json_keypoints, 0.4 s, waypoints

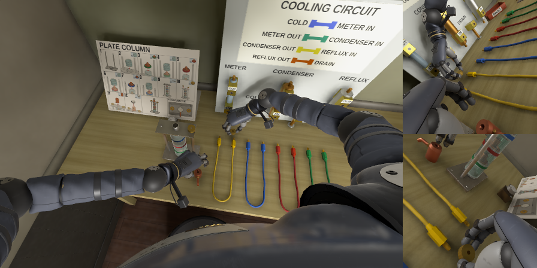R 499 -276 32, 0 0 -100, 16 99 0, 19, tips 16 31 124, 24 64 125, 6 65 125, -10 42 56, -22 41 52. L 353 -69 71, 11 -22 -97, -42 87 -24, 48, tips 15 -15 124, 23 -78 125, 6 -78 125, -10 -40 66, -22 -39 60. Base. Head -15 60. Camera 115 -18 754, 49 -13 -86, -27 -96 0
{"right": {"points": [499.4, -276.0, 152.5, 496.2, -295.4, 32.5, 502.4, -257.0, 32.5], "thumb": [15.5, 30.9, 124.0], "index": [24.0, 64.5, 125.1], "middle": [5.5, 65.2, 124.9], "ring": [-10.3, 42.1, 56.2], "little": [-21.8, 41.3, 51.5]}, "left": {"points": [339.9, -42.5, 187.8, 338.5, -39.3, 63.1, 367.3, -98.4, 79.7], "thumb": [14.7, -15.2, 124.3], "index": [23.3, -78.0, 125.3], "middle": [6.0, -78.1, 125.3], "ring": [-9.9, -40.3, 66.2], "little": [-21.5, -38.9, 59.8]}, "base": [0.0, 0.0, 0.000], "head": [-0.268, 1.040]}

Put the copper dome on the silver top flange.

{"right": {"points": [479.5, -207.7, 289.5, 478.6, -217.9, 169.3, 486.8, -195.4, 169.7], "thumb": [17.0, 48.5, 118.4], "index": [22.6, 55.5, 122.4], "middle": [6.2, 57.3, 122.0], "ring": [-10.6, 42.3, 55.7], "little": [-21.1, 40.5, 52.4]}, "left": {"points": [339.7, -42.8, 187.7, 338.3, -39.4, 63.0, 367.2, -98.8, 79.7], "thumb": [14.5, -15.0, 124.3], "index": [23.3, -78.2, 125.3], "middle": [5.9, -78.3, 125.3], "ring": [-10.0, -40.0, 66.8], "little": [-21.2, -39.3, 60.2]}, "head": [-0.270, 1.038]}
